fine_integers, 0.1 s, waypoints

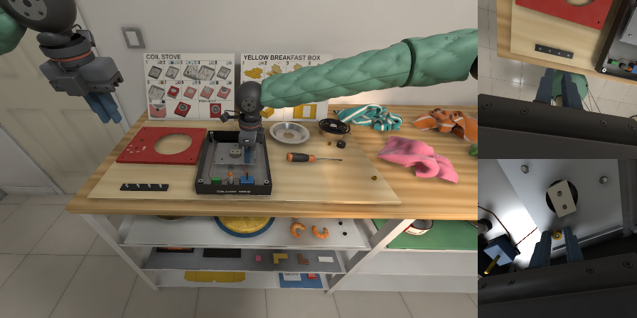R 643 -20 52, 0 0 -100, 98 -18 0, 22. L 528 301 264, 14 0 -99, 0 -100 0, 15. Base. Camera 146 5 476, 75 1 -66, 2 -100 0
64295,-2025,5160,24097,20135,-26,2190,52766,30103,26390,-31329,6,-2167,1499,0,0,0

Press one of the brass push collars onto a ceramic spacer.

64317,-2116,5156,24048,20255,33,2147,52837,30105,26320,-31323,6,-2165,1499,-7,-5,-6
